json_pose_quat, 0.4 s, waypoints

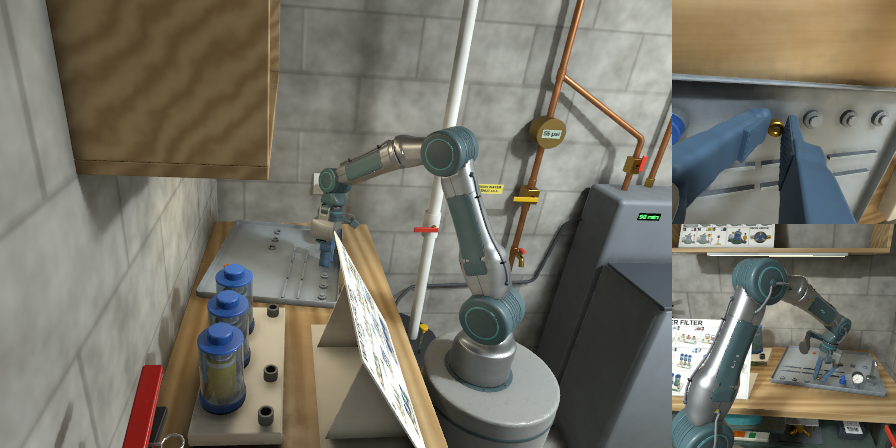R 522 -87 29, -4 25 -97, -17 95 25, 16. Base. Camera 51 1014 720, 34 -84 -42, -91 -40 7
{"arm": {"position": [0.522, -0.087, 0.029], "rotation": [0.010, 0.087, -0.988, -0.127], "gripper": 0.016}, "base": [0.000, 0.000, 0.000]}

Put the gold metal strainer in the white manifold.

{"arm": {"position": [0.522, -0.087, 0.125], "rotation": [0.010, 0.087, -0.988, -0.128], "gripper": 0.015}, "base": [0.000, 0.000, -0.001]}
